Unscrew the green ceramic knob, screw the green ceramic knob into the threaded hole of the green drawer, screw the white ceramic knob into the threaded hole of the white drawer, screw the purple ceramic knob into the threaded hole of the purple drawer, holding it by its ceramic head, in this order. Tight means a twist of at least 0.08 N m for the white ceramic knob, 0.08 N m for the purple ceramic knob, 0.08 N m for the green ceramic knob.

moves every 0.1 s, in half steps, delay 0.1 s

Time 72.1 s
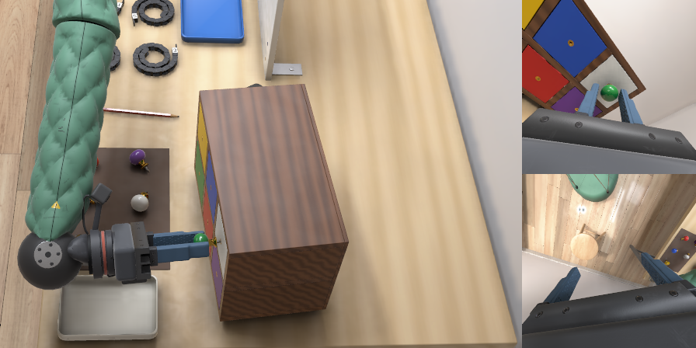C553 R356710441500600500579500562110e258663363 L510766417598499518516458411036e451710523

L496496499616500523500
Re503510496 L496494501612500520500e485456454
L496494501591500516500
L496494499559500512489
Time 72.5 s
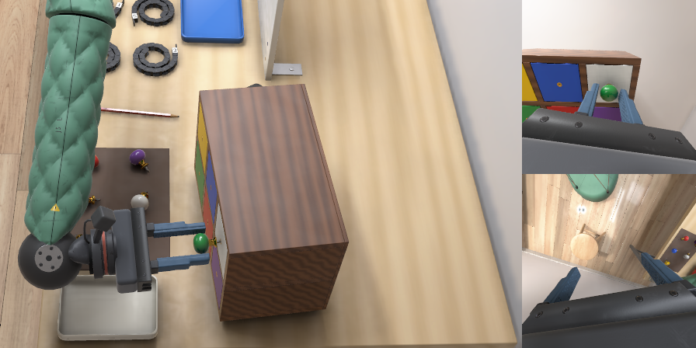C553 R356710441500600500579500562110e258662363 L510766417598500517516535408036e450699517

L498498502510498502500
L498496502467500493500
L498496502427500487500
L498498502395500483500e502560509
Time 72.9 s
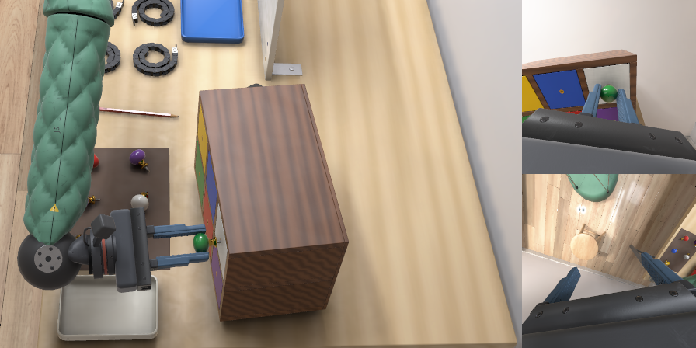C553 R356710441500600500579500562110e258662363 L510766417598500518517518403029e450702519

L498498502384500479500
L498498502378500478500
L498498500380500478500e496568507
L498498500380500478500
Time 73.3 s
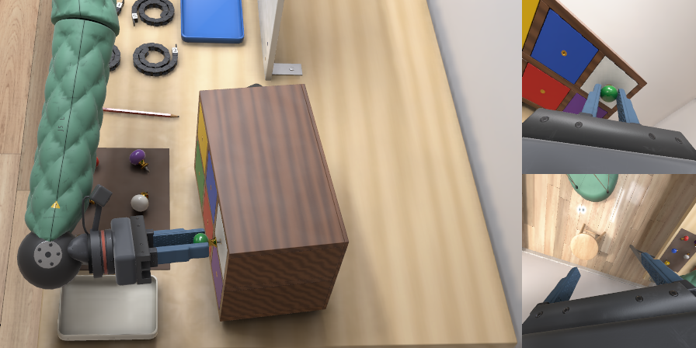C553 R356710441500600500579500562110e258663363 L510766418598500518514437424029e452714524

L498496500380500478500
L498496500382500480500e491566504
L498496500382500480500
L498496500382500478500e487560502
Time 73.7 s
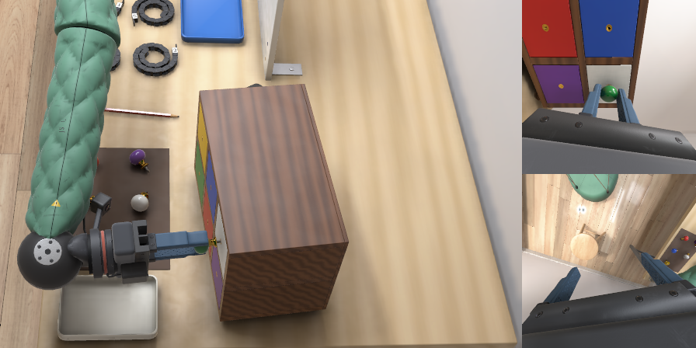C553 R356710441500600500579500562110e258663363 L510766418598500518501400499029e451726529

L498496500382500478500
L498496500378500478500
L498494500380500478500e482562496
L498494500380502478500
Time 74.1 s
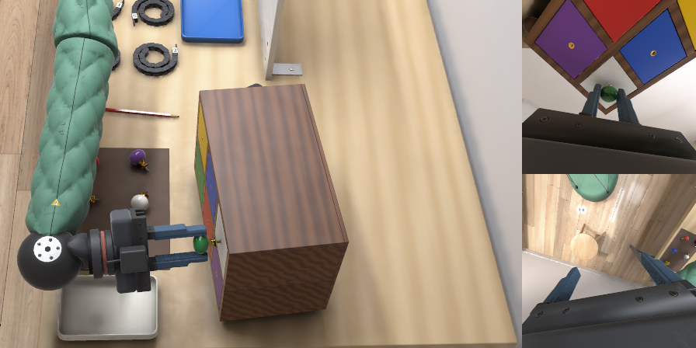C553 R356710441500600500579500562110e258663363 L510766418598500518486436576029e449738532

L498494500382502476500e479558494
L498494500382500476500
L498496500384500479500e476558489
L498496500390500480500
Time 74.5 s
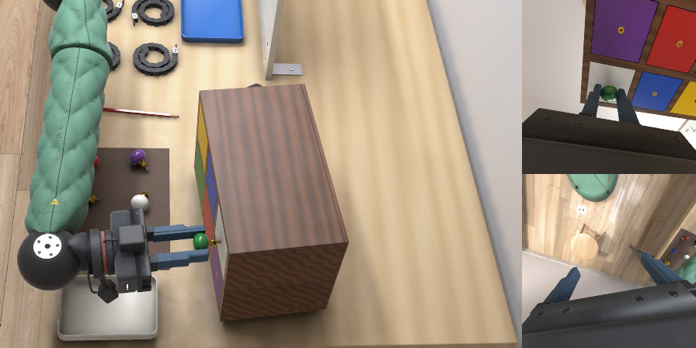C553 R356710441500600500579500562110e258663363 L510766417598500518482519597029e445749533

L500496500431500486500
L500496500473500495500
hold
hold
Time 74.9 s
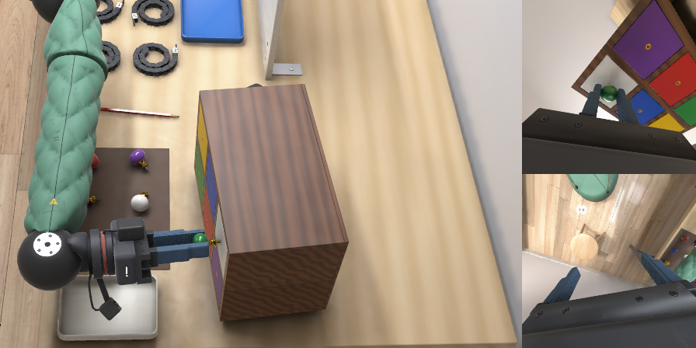C553 R356710441500600500579500562110e258663363 L510766417598500519484549586029e443754533

L500496500549502508510e505476485
L500496500598502518507
L500496500620500522500e514450480
L498498502618500522500e515450478
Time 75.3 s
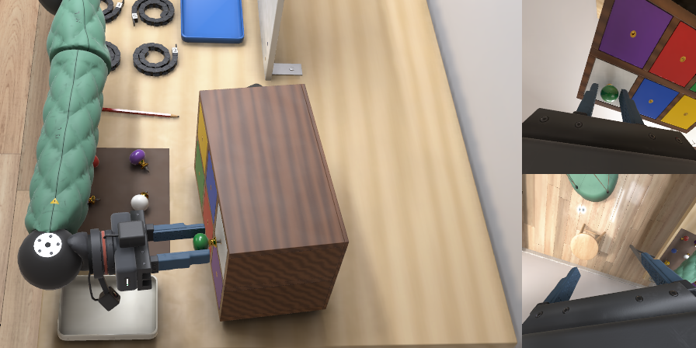C553 R356710441500600500579500562110e258662363 L510766417598500518482505598038e445749533

L498494502616500521500
L496492501616500521500e509450475
L496494501618500522500e506452469
L498494502618500522500
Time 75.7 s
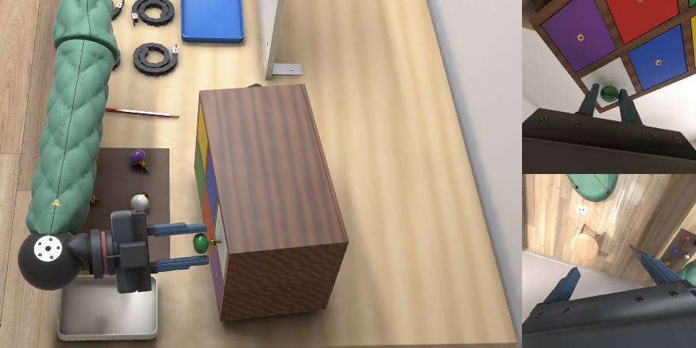C553 R356710441500600500579500562110e258663363 L510766417598500518489419558036e450734531

L498496502620500522500e504452470
L496496499616498521500
L496494499616498521500e499450465
L496496499618500522500
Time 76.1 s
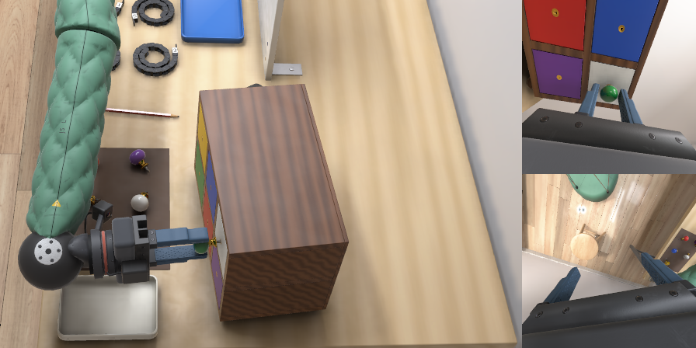C553 R356710441500600500579500562110e258663363 L510766417598500518504403475036e451722527

L496494501616500521500
L496496501616500523500e494454460
L496494499618498522500
L496494499618500522500
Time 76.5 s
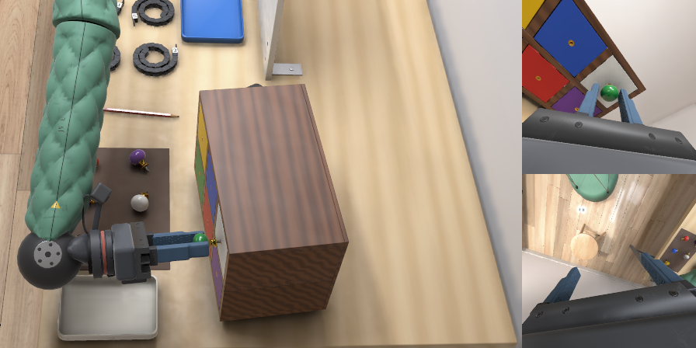C553 R356710441500600500579500562110e258663363 L510766417598500518516458411036e451710523

L496498499616500521500e487456454
L498494502614500521500
L496494501589498516500
L496496501555498511490
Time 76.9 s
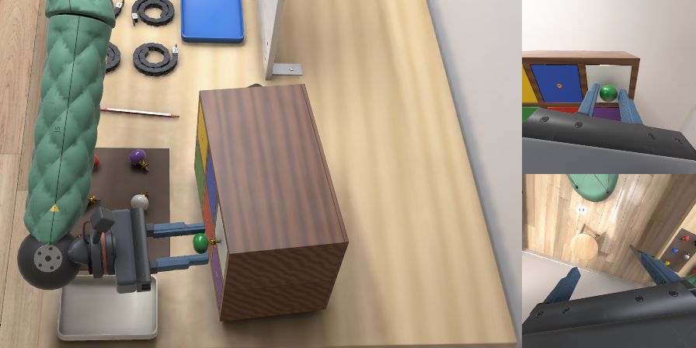C553 R356710441500600500579500562110e258663363 L509766417598500518517535408036e450700517

L498496502512500502500
L498494502466500495500
L498498502425500487500e500546500
L498496502398500482500
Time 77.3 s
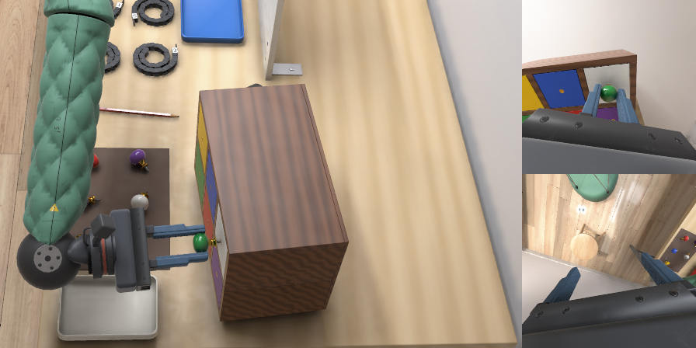C553 R356710441500600500579500562110e258663363 L509766417598500518518517403029e450702519

L498496502386500479500
L498498502380500478500e500570512
L498496500384500479500
L498496500382500478500e495566507
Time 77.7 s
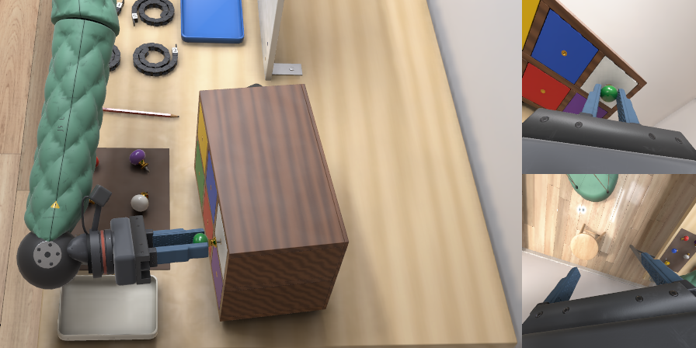C553 R356710441500600500579500562110e258663363 L509766417598500518514437424029e452714525

L498496500382500478500
L498496500380500478500e490568500
L498496500382500478500
L498496498384500479500e486562497
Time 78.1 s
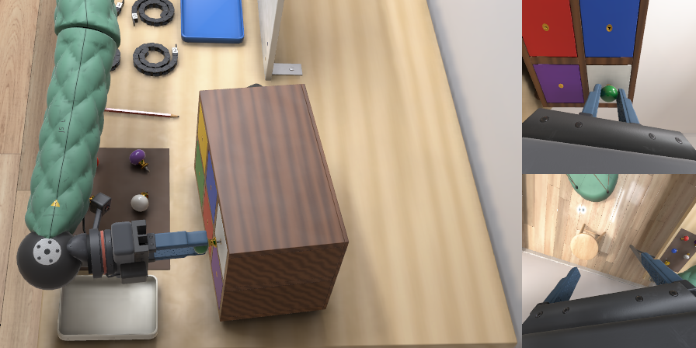C553 R356710441500600500579500562110e258663363 L509766418598500518500400499029e451726529

L498496500382500478500
L498496498380500478500e484558501
L500496500384502479500
L500494500382502478500
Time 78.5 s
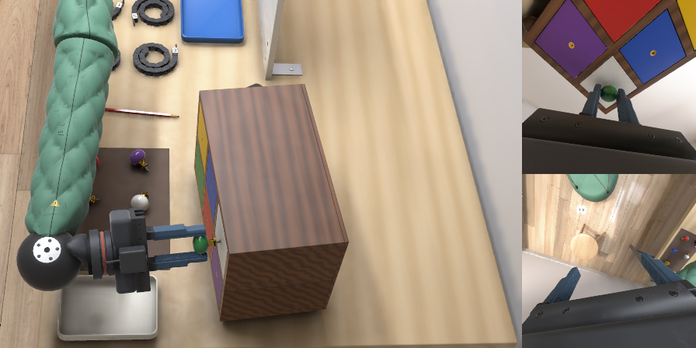C553 R356710441500600500579500562110e258663363 L509766417598500518486436575029e449738531

L500496500382500478500e478558496
L500496500384500479500
L498496500384500479500
L500496500398500482507e476552487
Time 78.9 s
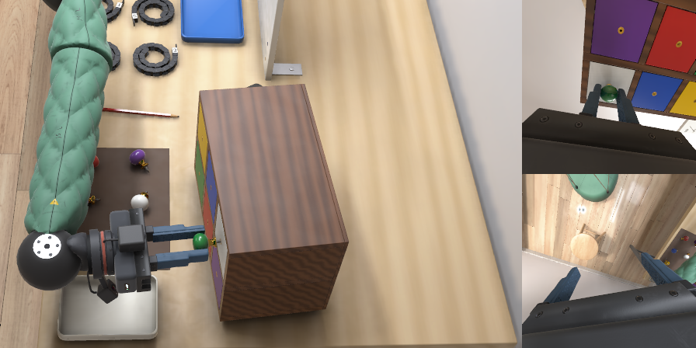C553 R356710441500600500579500562110e258663363 L509766417598500518482518597028e445750533

L500496500478502496500
L498496500567502511500e507472483
L496494499609500518500
L496494501616500521500e513450476
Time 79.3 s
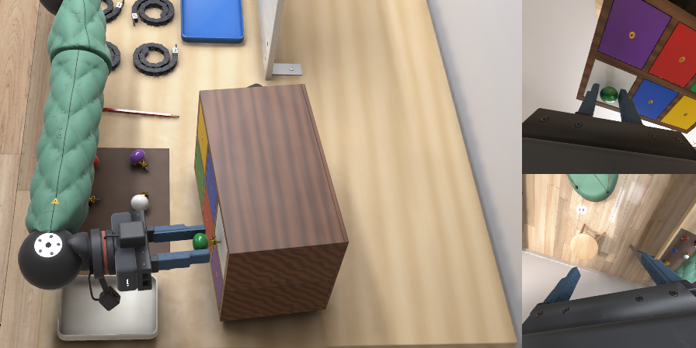C553 R356710441500600500579500562110e258663363 L510766417598500518482494598036e446746533

L496496501618500522500
L498494500616500521500e508452471
L498496500620500522500
L498494502618498522500e505450466
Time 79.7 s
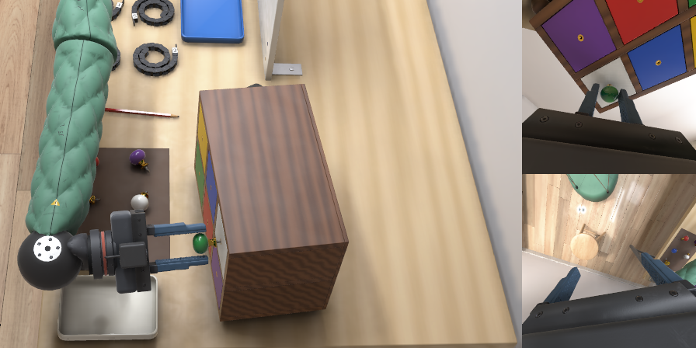C553 R356710441500600500579500562110e258663363 L510766417598500517490419557036e450734531

L496496501616498521500
L496494499616500521500e501454464
L496496499616500523500
L496494501616500523500e498454461
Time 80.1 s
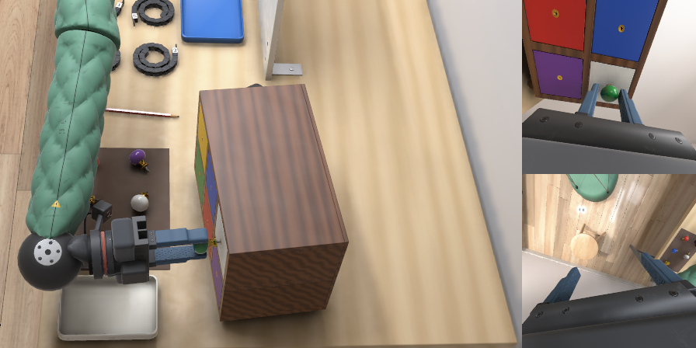C553 R356710441500600500579500562110e258663363 L510766417598500518504403475036e451723528

L496494501616500521500
L496494499616500521500e494456460
L496496499616500521500
L498494500618500522500e489450453
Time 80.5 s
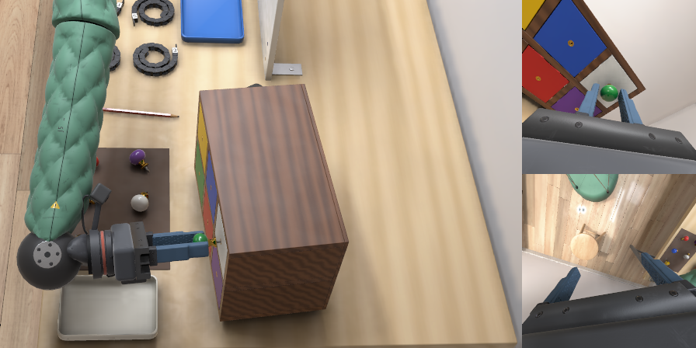C553 R356710441500600500579500562110e258663363 L509766417598500517516457411036e451711523

L498496502618500522500
L496494501610498520500
L496496501589498516500
L496494499559500512490
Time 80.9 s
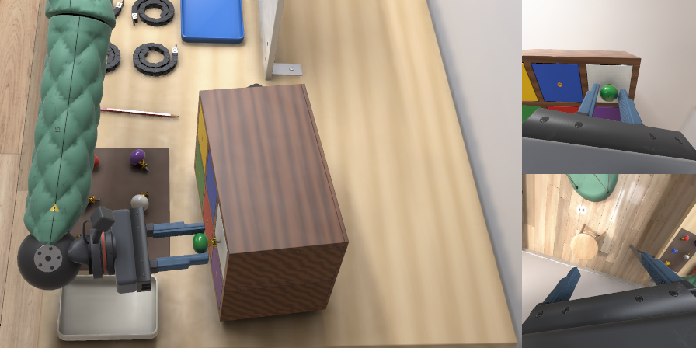C553 R356710441500600500579500562110e258663363 L509766417598500518517535408036e450700517

L498496502512500502500e492504478
L498496502466500495500
L498496502425500487500
L498496502398500482500
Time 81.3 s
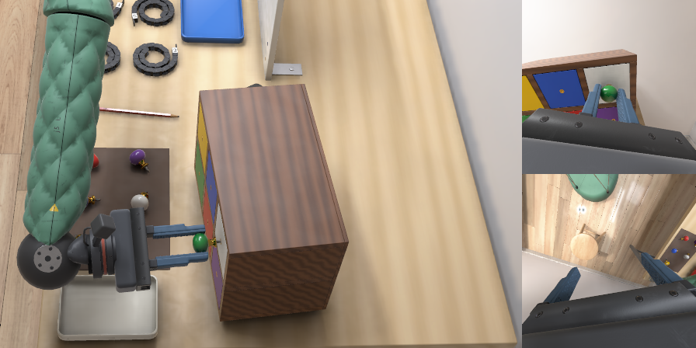C553 R356710441500600500579500562110e258663363 L509766417598500518517518403029e450702519

L498496502384500479500e502566513
L498496500380500478500
L496496499382500478500
L498496500384500479500e493568503
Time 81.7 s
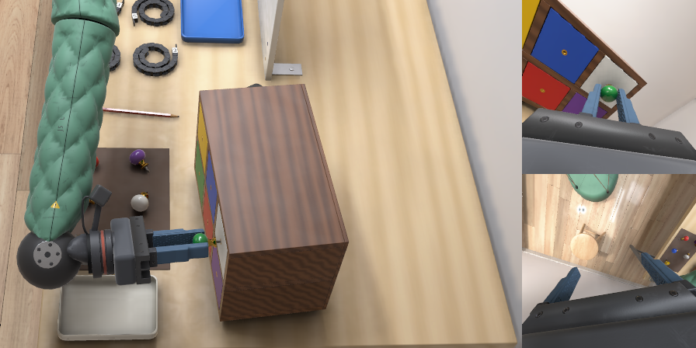C553 R356710441500600500579500562110e258663363 L509766417598500518514437424029e452714525

L498496500382500478500
L498496500380500478500e490566500
L498496500380500478500
L498496500382500478500e487560502
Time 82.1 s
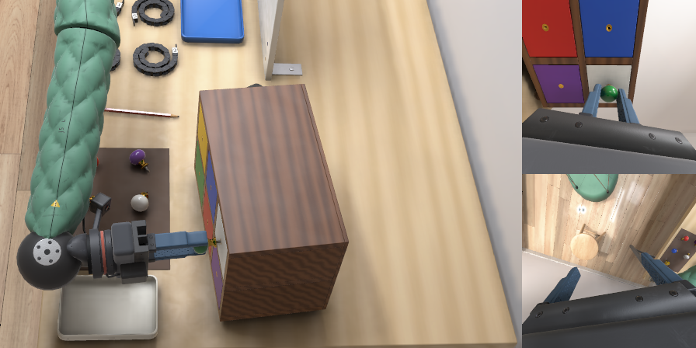C553 R356710441500600500579500562110e258663363 L509766418598500518500400500029e451726529

L498496500384500479500
L498496500382500480500
L498496500382502478500e482562496
L498494500380502478500
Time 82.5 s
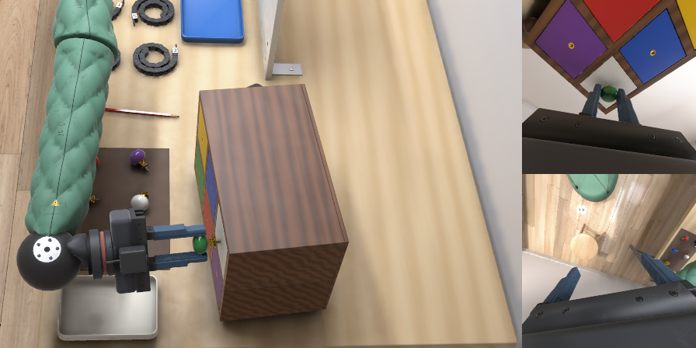C553 R356710441500600500579500562110e258663363 L509766418598500519487428568029e449735531

L498494500384500479500e479556492
L498494500384500479500
L498494500382500476500e475556491
L498496500390500478500
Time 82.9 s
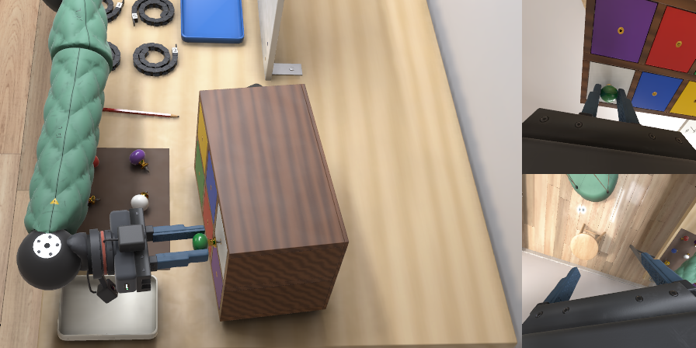C553 R356710441500600500579500562110e258663363 L509766417598500518482518597029e445749533

L498496500429500486500
hold
L500496500496500499500
hold
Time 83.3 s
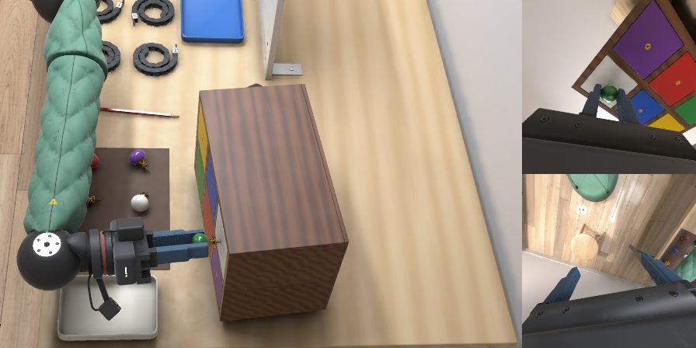C553 R356710441500600500579500562110e258663363 L509766417598500518484548586029e443754533

L500496500508502502510
L498496500549502508507e505478485
L498496500595500517500
L498496500616500521500e515450478
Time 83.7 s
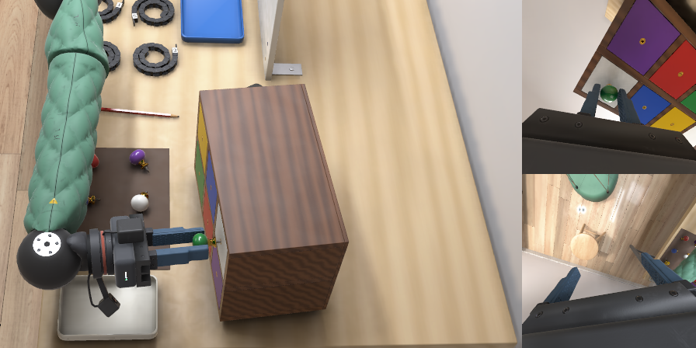C553 R356710441500600500579500562110e258663363 L509766417598500518483526595036e444752534

L498496502616500521500
L498494502618500522500e513448478
L496496501616500521500
L498494502618500522500e507450473
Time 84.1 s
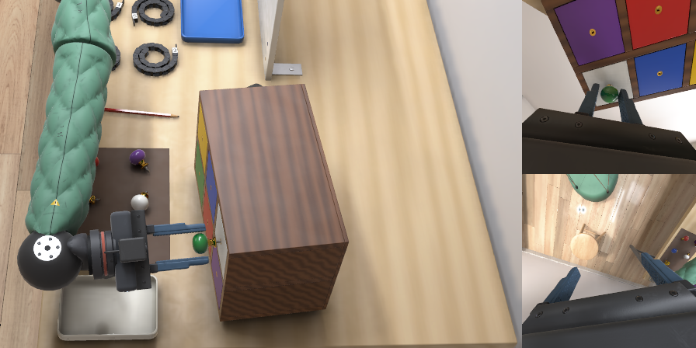C553 R356710441500600500579500562110e258663363 L510766417598500518486434574036e449738532

L498496502620500522500
L496494499616500521500e503452466
L496496499614498521500
L496494499616498521500e499450465
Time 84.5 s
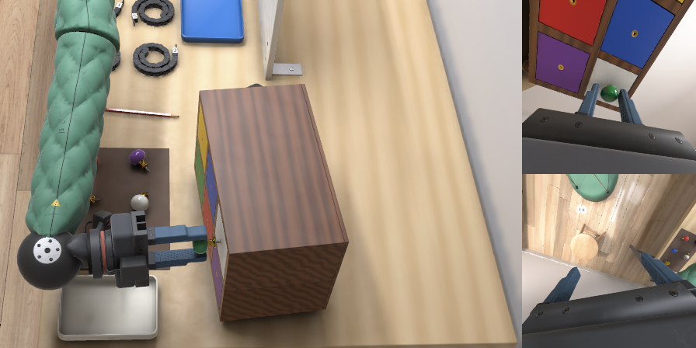C553 R356710441500600500579500562110e258663363 L510766417598499518500400497036e451726529

L496496501618500522500
L496494501614500521500
L496496501616498521500e492454458
L496494499616498521500
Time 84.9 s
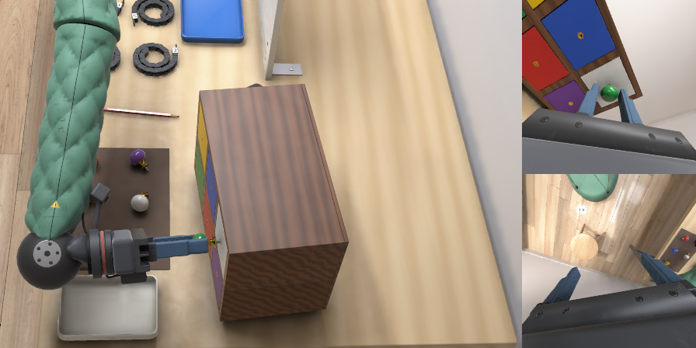C553 R356710441500600500579500562110e258663363 L509766417598499517512431429036e452717526

L498492500618500522500
L496496501614500523500e488456457
L496496501612500520500
L496494501591500516500
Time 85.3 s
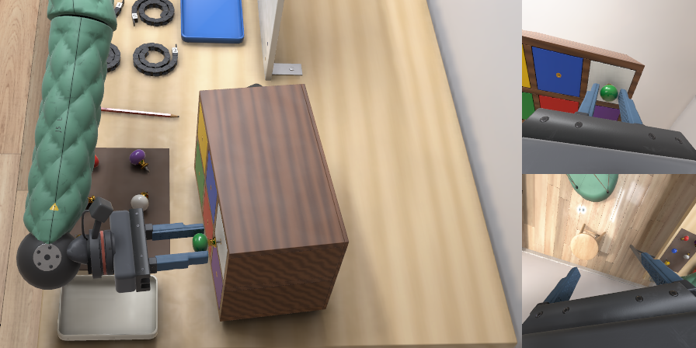C553 R356710441500600500579500562110e258663363 L509766417598500517517521404036e450701518

L498496502559498512490
L498496502510498502500
L498496500466500495500
Re503512496 L498496502425500487500e500544502
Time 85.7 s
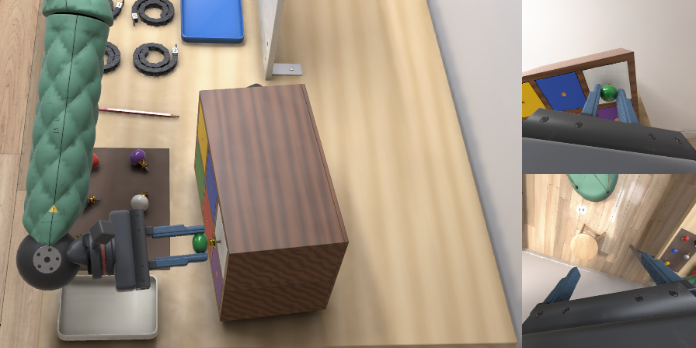C553 R356710441500600500579500562110e258663363 L509766417598500518517535408028e450700518

L498496502396500481500
L498496502386500479500
L498496502382500478500e500568512
L498496502382500478500
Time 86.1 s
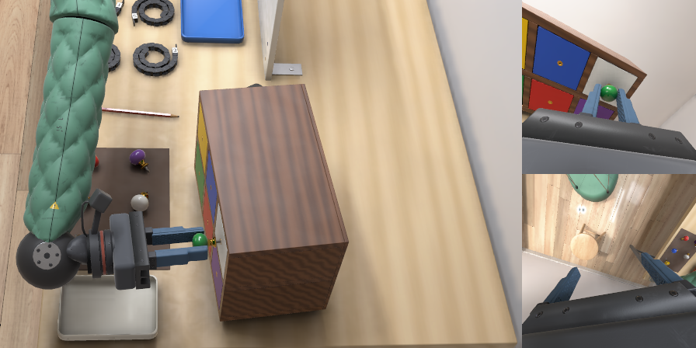C553 R356710441500600500579500562110e258663363 L509766417598500517516456412028e451711523

L498496500380500478500
L498496500382498478500e491564504
L498496500384498479500
L498496500380500478500
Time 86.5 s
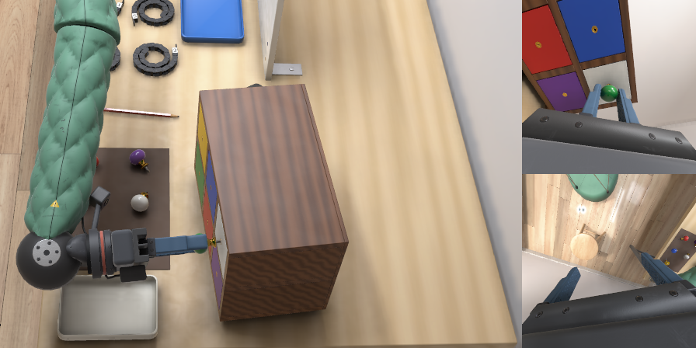C553 R356710441500600500579500562110e258663363 L509766417598500518504403477028e451723528

L498496500380500478500e487564505
L498496502382500478500
L498496500384500479500e484558501
L498496500386502479500
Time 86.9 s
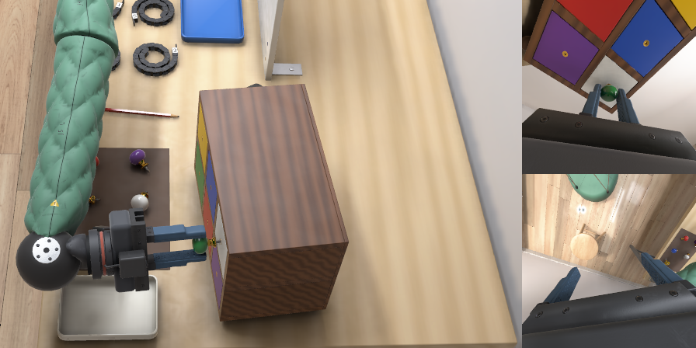C553 R356710441500600500579500562110e258663363 L509766417598500518490415551028e450732530

L498496500382502478500e480560496
L500496500382500478500
L500496500384500479500e477558491
L500496500384502479500
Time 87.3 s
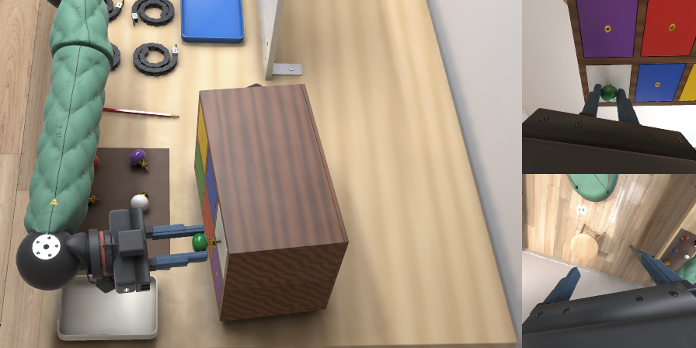C553 R356710441500600500579500562110e258663363 L509766417598500518482496598028e446747533

L500496500398502482508e477550491
L500496500476500495500
L500496500567500511500e506472481
L498496500610500520500
